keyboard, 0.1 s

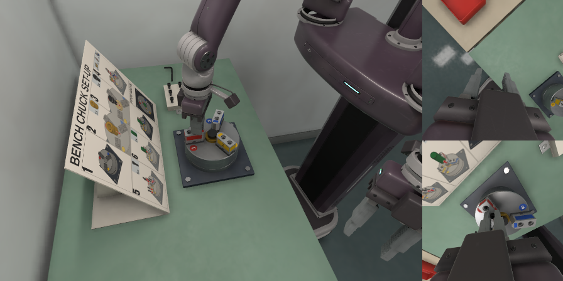R -19 498 453, 0 100 0, 26 0 96, 11. L 267 395 132, -22 94 -27, -78 -1 63, 48. Base. Camera 624, 3 77 63, 100 -4 0

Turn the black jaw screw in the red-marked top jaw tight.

R> a1 e13 x11
